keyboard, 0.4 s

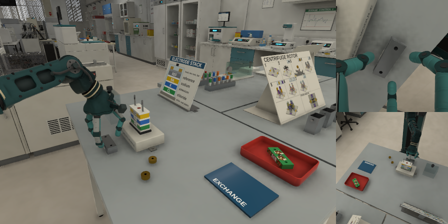R -213 340 561, 0 100 0, -85 0 -53, 71, tips 0 -44 152, 38 22 152, -38 22 153. Base. Camera 385, 0 41 91, 100 0 0

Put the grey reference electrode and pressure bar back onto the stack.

> f22 x7 thumb 0 2 1 index -2 -1 0 middle 1 0 0
